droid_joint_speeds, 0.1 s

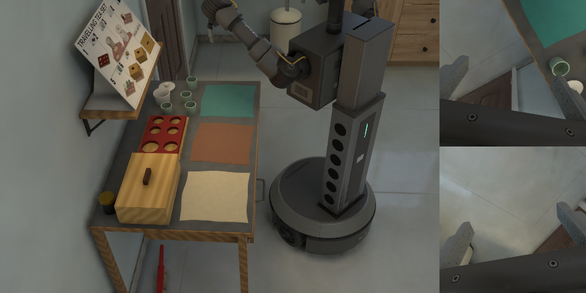R joints 133 33 -118 97 -84 34 148, 522 -293 1008, 0 0 -100, 0 100 0, 110. L joints 126 15 -113 82 -84 36 152, 566 167 1004, 0 0 -100, 0 100 0, 110. Torso joints 585. Base. Camera -944 1379 2083, 58 -44 -68, -65 -76 -6

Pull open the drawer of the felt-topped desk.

[0.00, -0.01, 0.00, -0.01, 0.00, 0.00, 0.00, 0.00, 0.00, 0.00, 0.00, -0.01, 0.00, 0.00, -0.01, 0.00, 0.000, -0.182, 0.000, 0.00]
